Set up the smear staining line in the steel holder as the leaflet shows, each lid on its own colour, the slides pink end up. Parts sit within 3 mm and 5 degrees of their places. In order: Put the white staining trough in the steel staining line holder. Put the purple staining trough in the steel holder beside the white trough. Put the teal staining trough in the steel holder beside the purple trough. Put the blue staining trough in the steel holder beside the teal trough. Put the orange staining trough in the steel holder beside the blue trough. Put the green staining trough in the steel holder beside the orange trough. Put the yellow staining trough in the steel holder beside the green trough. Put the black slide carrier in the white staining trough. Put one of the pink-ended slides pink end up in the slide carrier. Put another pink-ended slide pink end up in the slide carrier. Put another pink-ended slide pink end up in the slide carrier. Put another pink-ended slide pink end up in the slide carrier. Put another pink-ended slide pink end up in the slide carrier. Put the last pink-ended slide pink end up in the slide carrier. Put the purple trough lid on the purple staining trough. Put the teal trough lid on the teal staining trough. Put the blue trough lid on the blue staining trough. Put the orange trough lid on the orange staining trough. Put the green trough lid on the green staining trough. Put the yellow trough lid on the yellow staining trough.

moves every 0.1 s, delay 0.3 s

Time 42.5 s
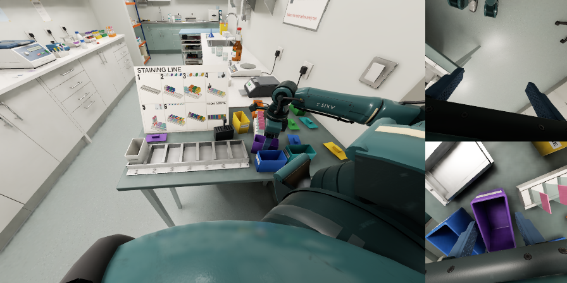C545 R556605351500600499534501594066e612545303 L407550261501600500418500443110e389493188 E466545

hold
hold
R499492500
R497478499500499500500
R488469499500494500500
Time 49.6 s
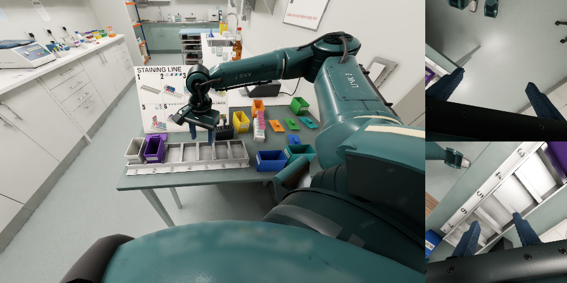C545 R495592342500600500412500547058e569524338 L407550261501600500418500443110e389493188 E466545

R558499499500519499500
R559499499500519500500
R559499499500519500500
R558500500500519499500
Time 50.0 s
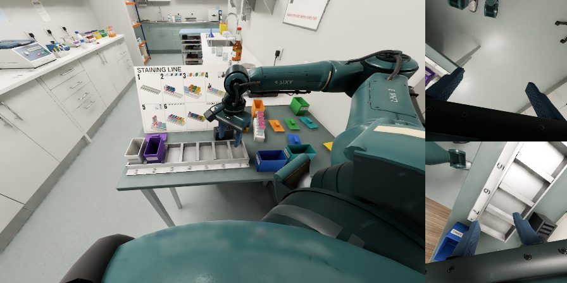C545 R519591341500600500428500569058e592531326 L407550261501600500418501443110e389493188 E466545

R558500499500519499500e528529452
R559500499500519499500e523530451
R558500499500518500500e518524452
R558500499499518500500e515508455
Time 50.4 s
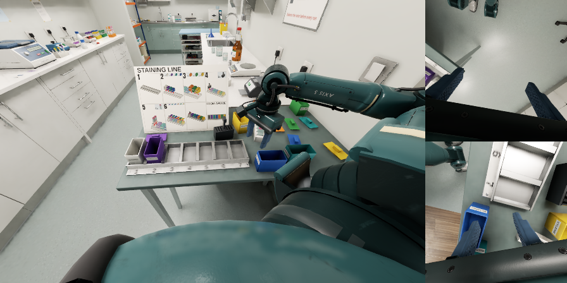C545 R543591340500600500449500586058e610542307 L407550261501600500418500443110e388493188 E466545

R555501499499517499500e514494458
R548502500500515499500e509490467
R541504500500513499500
R529508501500509499500
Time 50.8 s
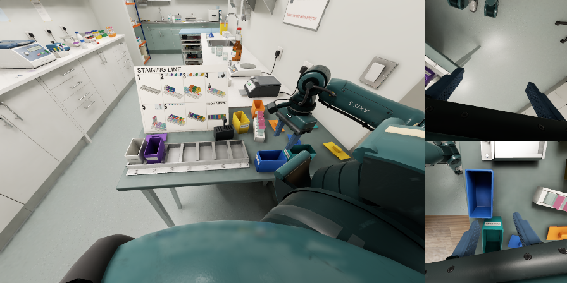C545 R567591339499600500474500597058e618551287 L407550261501600500418500443110e389493188 E466545

R517511500500506499500
R508508500
hold
hold
